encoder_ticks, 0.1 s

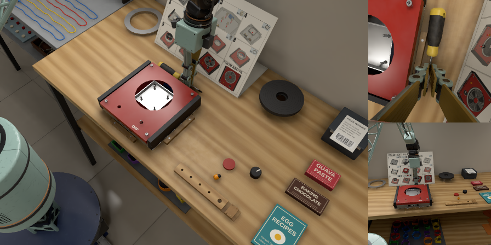R joints 70 41 102 -7 47 68, 244 -689 29, -14 13 -98, 71 -67 -19, 4. Torso joints 75. Base. Camera -534 -585 947, 54 -6 -84, -12 -99 0
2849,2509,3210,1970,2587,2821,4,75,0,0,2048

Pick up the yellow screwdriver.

2847,2514,3193,1991,2604,2887,0,75,0,0,2048
